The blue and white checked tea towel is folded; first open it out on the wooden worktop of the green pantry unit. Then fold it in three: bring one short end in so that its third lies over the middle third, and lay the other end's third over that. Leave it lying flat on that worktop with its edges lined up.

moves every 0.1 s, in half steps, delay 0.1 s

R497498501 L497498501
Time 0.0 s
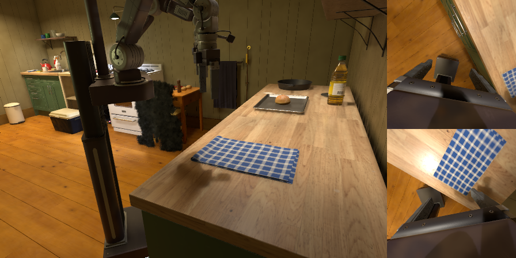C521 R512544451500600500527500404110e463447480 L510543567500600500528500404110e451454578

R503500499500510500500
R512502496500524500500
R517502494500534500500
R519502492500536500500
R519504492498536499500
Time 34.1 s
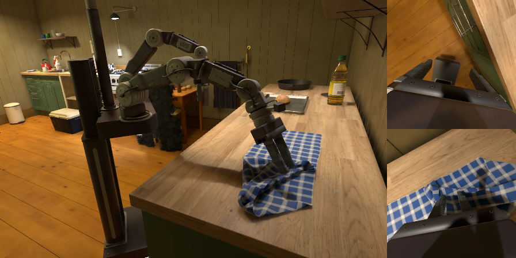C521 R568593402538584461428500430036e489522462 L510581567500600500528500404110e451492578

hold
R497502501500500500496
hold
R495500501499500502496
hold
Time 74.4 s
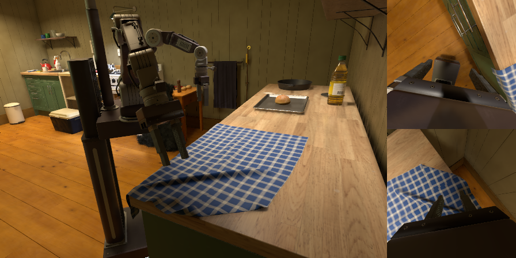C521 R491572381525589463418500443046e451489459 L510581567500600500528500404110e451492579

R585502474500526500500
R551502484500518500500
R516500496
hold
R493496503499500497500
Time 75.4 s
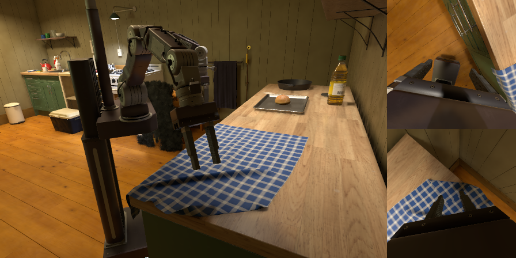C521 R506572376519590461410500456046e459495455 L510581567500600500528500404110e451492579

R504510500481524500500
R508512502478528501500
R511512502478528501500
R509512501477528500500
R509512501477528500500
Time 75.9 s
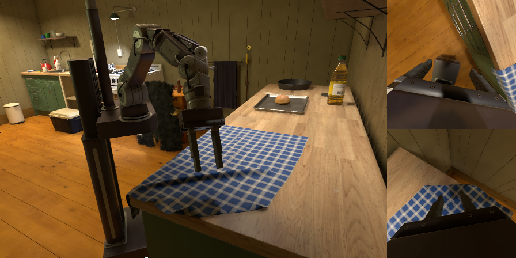C521 R508576376508582444403493477046e465495460 L510581567500600500528500404110e451492579

R506510501476530502500
R506508501476530502500
R506510501477528500500
R506510501477528500497
R506510501477530500500
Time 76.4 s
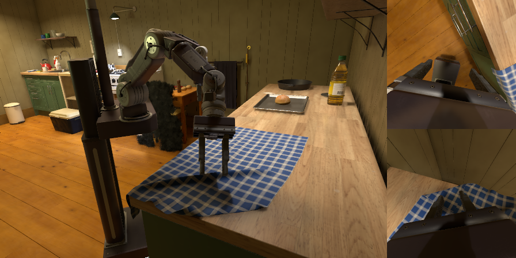C521 R510579376490568428401490505046e476503461 L510581567500600500528500404110e451492579

R506510501477530500500
R507510504476528502500
R506510506477528503500
R504508505478528501500
R504510505477528500500
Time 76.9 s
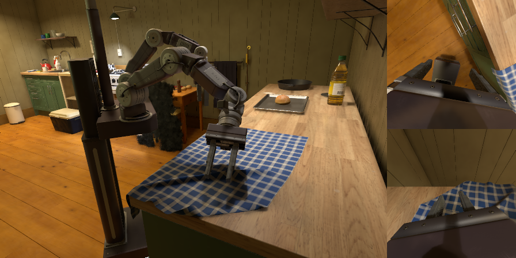C521 R512583377468552421406493534043e488519461 L510581567500600500528500404110e451492579

R504514505476528502500
R504520505477526503500
R501530505486518501500
R500538504491510499500
R499530502
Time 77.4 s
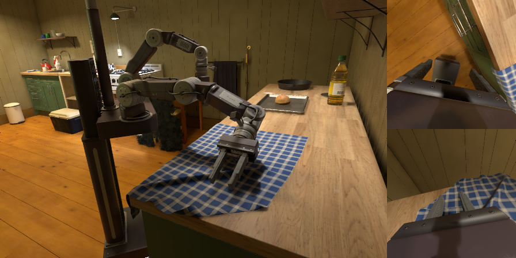C521 R514589378450539422416500554043e494548461 L510581567500600500528500404110e451492579

R496518502
R495508501
hold
R498502499
hold
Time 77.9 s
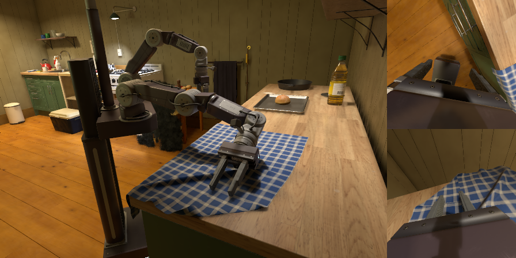C521 R514593378450540423416501555043e494552461 L510581567500600500528500404110e451492578

hold
hold
R497494498502494501500
R495492497509488496500
R491488499516486493500
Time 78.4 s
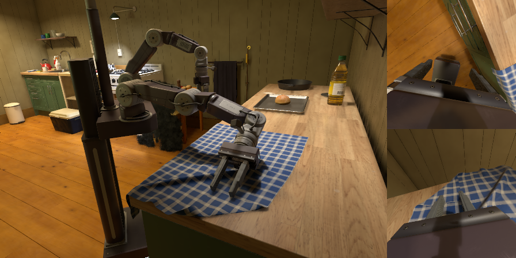C521 R515593377453542422415500552043e494541461 L510581567500600500528500404110e451492578

R492488502521488489500
R495492501524492487500
R496498500527496486500
R496504500523498488500
R497508501513500494500
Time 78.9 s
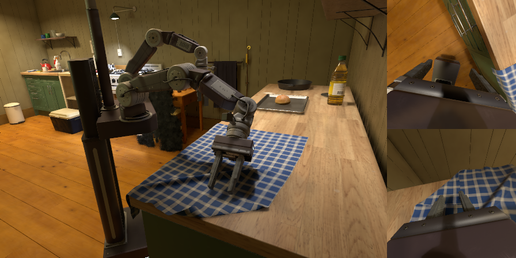C521 R513592377464562430411499545043e488526458 L510581567500600500528500404110e451492579

R499508502
hold
R496500502
hold
hold
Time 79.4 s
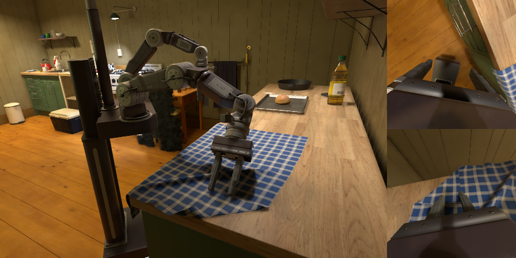C521 R514593377465565432411499545044e488526458 L510581567500600500528500404110e451492579

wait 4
R497500501500500500496
hold
hold
R497500501500500500496
hold
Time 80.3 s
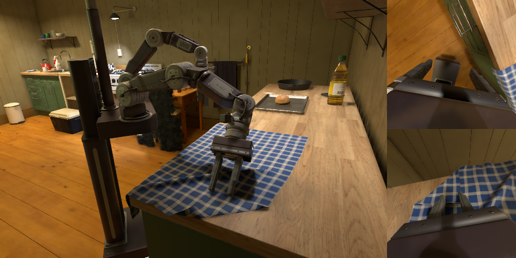C521 R514593377466564432411500545036e488526458 L510581567500600500528500404110e451492578

R496498502500500500496
R496500502
R497500501502500501496
hold
R496500502500500500496
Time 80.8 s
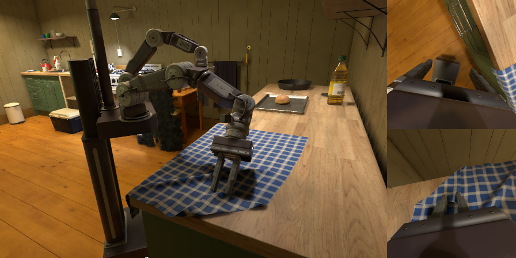C521 R514593377465565432411499545028e488527458 L510581567500600500528500404110e451492578

hold
R497500501501500498496
hold
R496498502500500500496
hold
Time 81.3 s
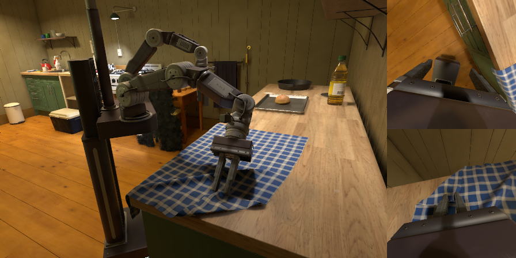C521 R514593377466565432411500545017e488526458 L510581567500600500528500404110e451492578

R497500501500500500496
hold
R497500501500500500497
hold
R497500501500500500497
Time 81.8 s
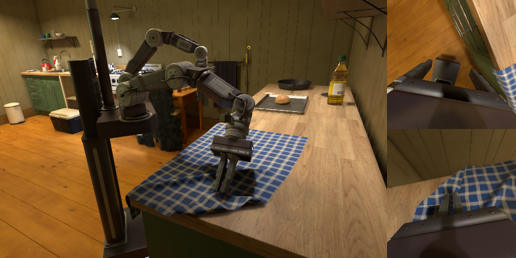C521 R514593377466564432411500545010e488526458 L510581567500600500528500404110e451492578

hold
R496500502502500501497
hold
hold
hold
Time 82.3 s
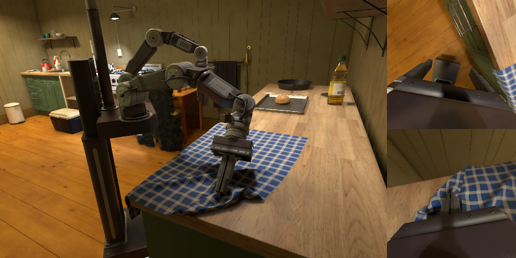C521 R514593377466565432410499544002e488526458 L510581567500600500528500404110e451492578

hold
R496488495500500500506
R496478488
R498472485
R497472486
hold
R497492498
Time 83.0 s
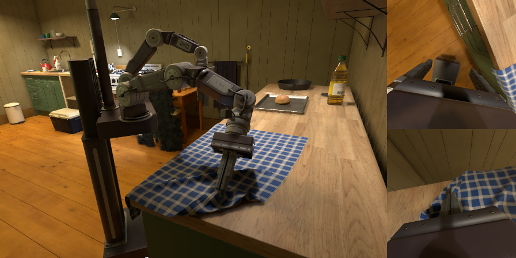C521 R513588373465565432410499544002e487526456 L510581567500600500528500404110e451492579

hold
hold
hold
hold
R503482483502486497500
R508470463505472496500
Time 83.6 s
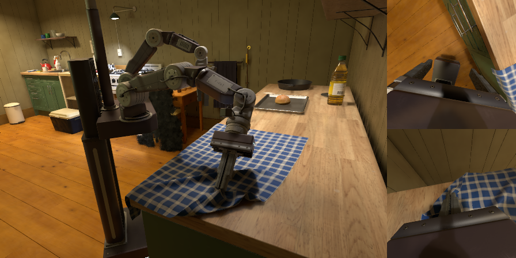C521 R514587372468565431409499541002e486524456 L510581567500600500528500404110e451492579

R506468455505466496500
R506474455502464497500
R509480454501462498500
R510488452501464498500
R510498452501464498500
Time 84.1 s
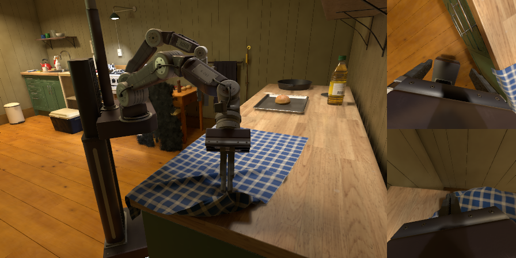C521 R517582359493568427400500510002e478516452 L510581567500600500528500404110e451492579

R512504453498464499500
R511510455498464499500
R511514455500464500500
R514518457501462498500
R516522458499462497500
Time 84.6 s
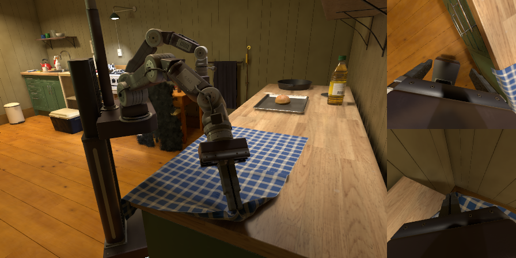C521 R520585347517568429403500476002e472519444 L510581567500600500528500404110e451492579

R518520462495466497500
R525518466491468495500
R528516472488472493500
R530512476485476491500
R534510483483482490500
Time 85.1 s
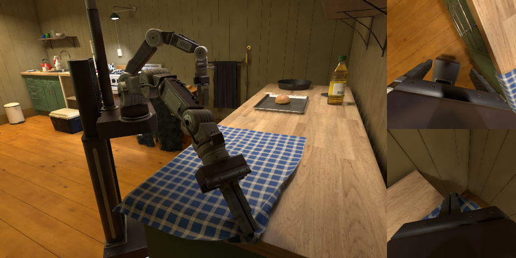C521 R527590337539561431413501451002e468531437 L510581567500600500528500404110e451492579

R533508487485486491525
R520504493490492494500
hold
hold
R500498504500500500512
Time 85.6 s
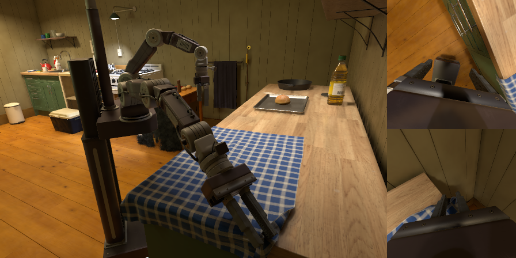C521 R532591335546553429416500446027e469536436 L510581567500600500528500404110e451492579

hold
R498496503
R495478504
R496458507502500501500
R497448517503500502500
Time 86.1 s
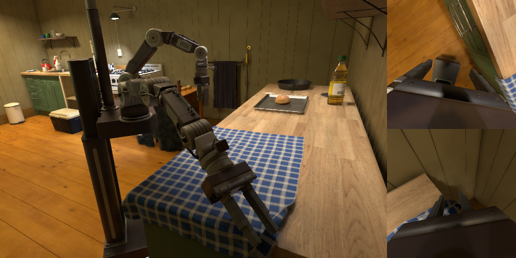C521 R532588336546554429416501446039e469533437 L510581567500600500528500404110e451492579

R500448528507498504512
R504450549514492511500
R507454567520488517523
R511458583525484520500
R514462594527484521512
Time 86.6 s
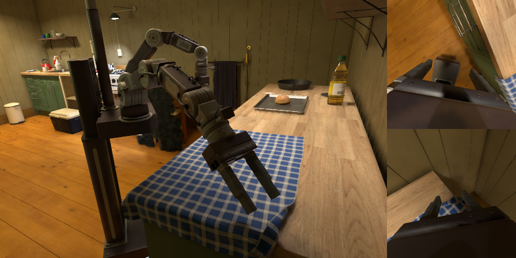C521 R534575349544568441420500439062e468519442 L510581567500600500528500404110e451492579

R519470600525484520500
R523476602522482518512
R526484601519482516500
R527490602517482515512
R529494604514482515500
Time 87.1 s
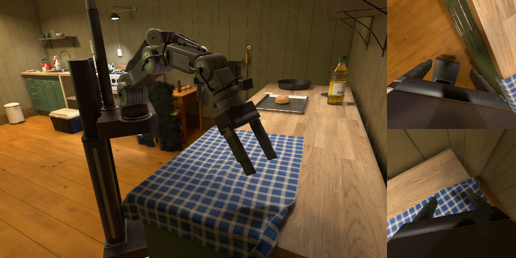C521 R540570375539584462431500428098e472510450 L510581567500600500528500404110e451492579

R528496598514484515500
R516498563511490509500
R505498524
hold
hold
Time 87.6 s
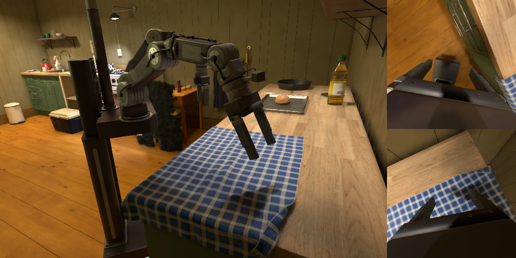C521 R544570388536588470436500423098e475508454 L510581567500600500528500404110e451492578

hold
R498498503
hold
R510502522500494500500
R533506554498486499500
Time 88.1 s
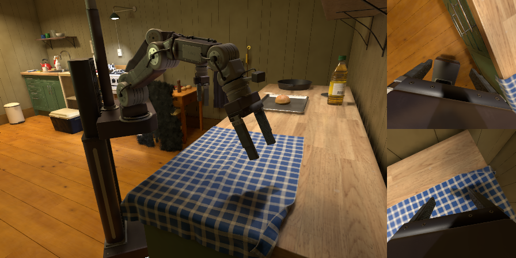C521 R545570390537589471438500422098e475508455 L510581567500600500528500404110e451492579

R550508581498482499496
R553510590499480497500
R553512590499480497500
R553512587499480497500
R553512587499480497496
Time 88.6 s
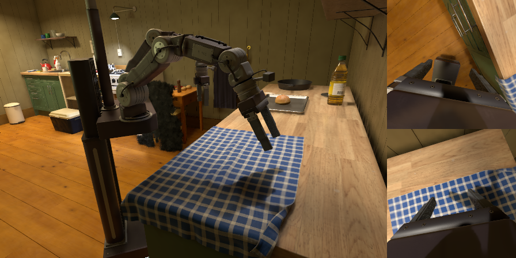C521 R560574412543587477452500412094e479504464 L510581567500600500528500404110e451492578

R553514587499480497500
R553516587499480497500
R551520586499480497500
R551522586500480496500
R548526587500482496500
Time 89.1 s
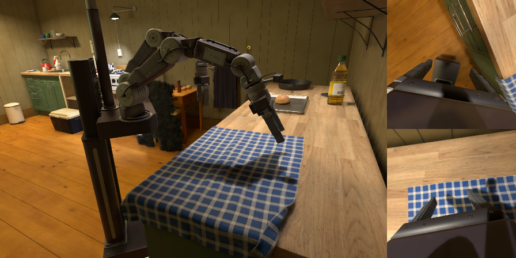C521 R575579435548586484469500405090e485506472 L510581567500600500528500404110e451492578

R546530583500482496500
R543532577500482496500
R535538563499484497500
R525546548501490498500
R515542530501496498500
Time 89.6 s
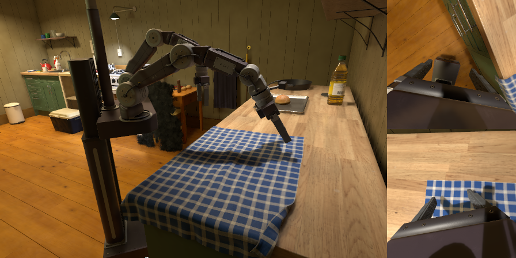C521 R586590454551585491483500402090e492513478 L510581567500600500528500404110e451492578

R504526512
R498512503
hold
hold
hold
hold
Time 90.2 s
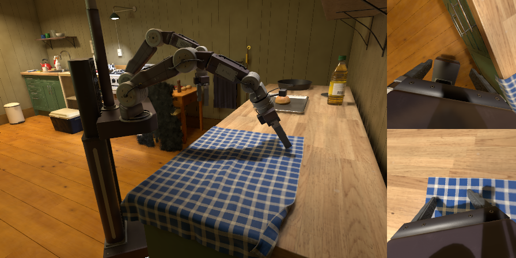C521 R587594455552585491483500401090e493515479 L510581567500600500528500404110e451492578

hold
R497498501
R502500504
R515502506
R526502511499502497500
R532502512498504496500
R533502511499504495500
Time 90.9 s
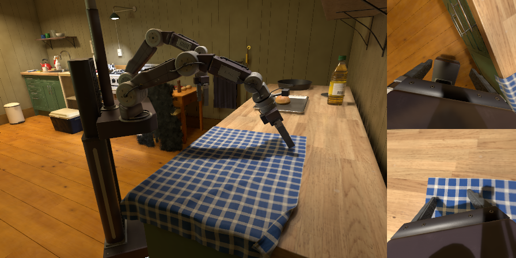C521 R592594457553584490481500402090e496520480 L510581567500600500528500404110e451492578

R535502512498504492500
R535500512497504489500
R535500512497502486500
R536500510496502484500
R537498513495504481500
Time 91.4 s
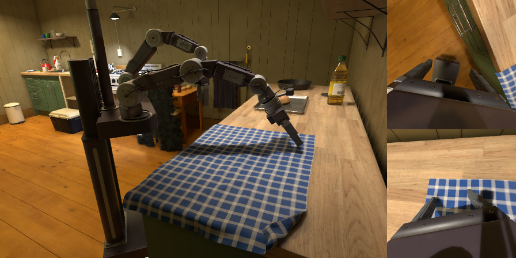C521 R601594459561578487479500402090e499526482 L510581567500600500528500404110e451492578

R531498511496504484500
R518498506
hold
R499500502499500497500
hold
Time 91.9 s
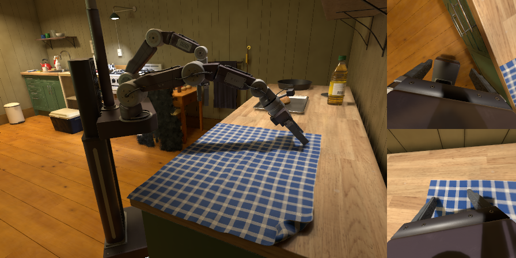C521 R606594460567573484477500403090e500528483 L510581567500600500528500404110e451492578

hold
R498490503 L507502481498512492493
R500482504 L516504458494526483486
R501476503 L519504448494530478500
R500476504500500500496 L519504448494530478493
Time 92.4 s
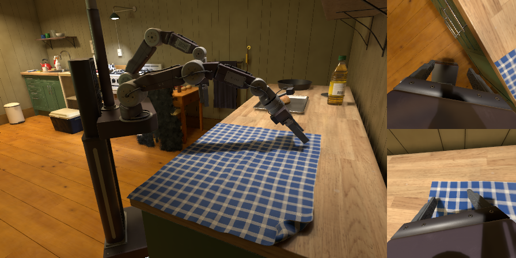C521 R606591461567573484477500403090e500527484 L513582560509600497513496401096e449490576

R505478508499498497500 L518504450493532480500
R511484509499498495496 L518504450493532480492
R515488509497498489500 L519504448493530480500
R518492509497498486496 L519502448492530479493
R520494510498498485500 L518504450493530477500
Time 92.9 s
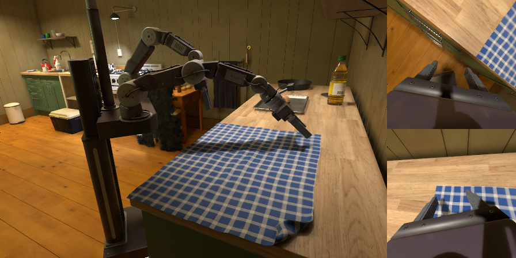C521 R610588463572568484479500402079e500527485 L519584546525596486483491402074e447490573

R522496511498496485496 L518502450493530477493
R522496511497496486500 L517504447493530480500
R523496512497496486496 L517504447493530480493
R523496512498496485500 L517502447493530480500
R521496512498498485496 L516502446492532479493
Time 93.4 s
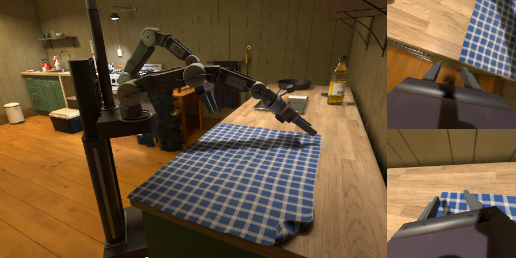C521 R617588465580558485482500402071e501531486 L524585531537589472455492411060e448491570

R521496512498498485500 L516502446492532479500
R519498511497496486496 L516502449493530480493
R514504508497496486500 L514506453493530480500
R510508506497498489496 L512512456493530480500
R506514506 L509524466495520485500
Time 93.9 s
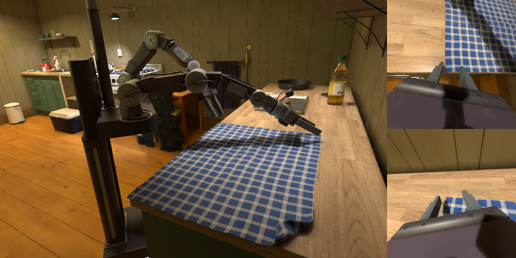C521 R622589467587547486484500401059e502537486 L529587518543579456430498428046e452495568

R501518505500500500496 L507532476496510491500
R499516502500500500500 L503526488
R497514501500500500496 L500516496499502497497
L497508501498502499497
R496500502500500500496 L496502502498500499497
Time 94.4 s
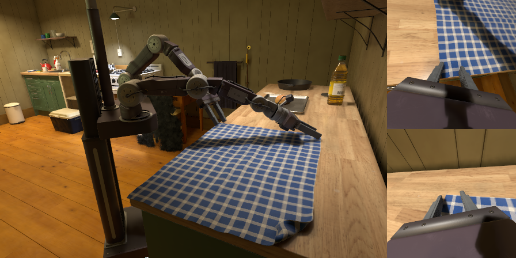C521 R623593468587547486484500401051e503542486 L530594514544577453427500432043e455499566

hold
R496500502500500500497
hold
L497498501
hold
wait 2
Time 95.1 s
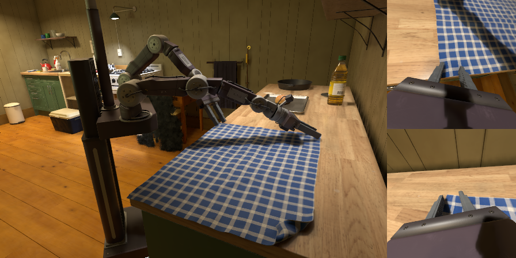C521 R623593468587547486484500401044e503542486 L530594515544577453427500432043e455499566

hold
L496496502
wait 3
L497500501
L497502501
L497504501
hold
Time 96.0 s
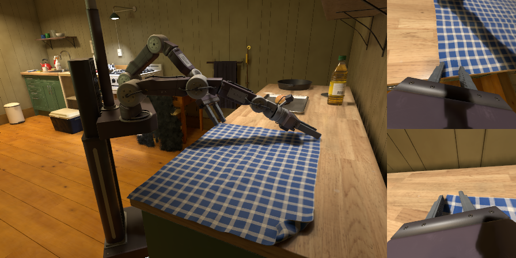C521 R623593468587547486484500401044e503542486 L529594515544577453427500432043e455499566

L499502502
L499504502
R496502502500500500496 L497504501500500500496
hold
hold
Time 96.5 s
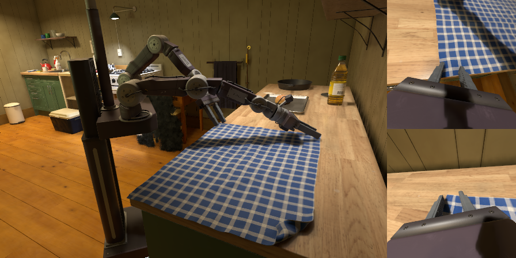C521 R623593468587547486484500401040e503542486 L529594515544576453427500432039e456500566

R496502502499500502496 L499502502500500500496
hold
R497500501500500500496 L498504503500500500496
hold
R497502501500500500496 L497504501502500501496
